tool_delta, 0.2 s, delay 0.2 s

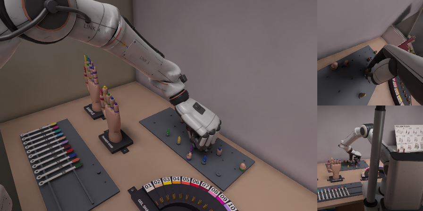R 161 517 544, 5 100 -3, 86 -5 -50, 3, tips 21 49 176, 22 82 178, 9 63 90, -14 60 80, -31 60 72. Base. Camera 548, 1 54 84, 100 -2 0

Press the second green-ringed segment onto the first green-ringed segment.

R493481440500501490497t501515495i502486495m500499500r500500500l501500500
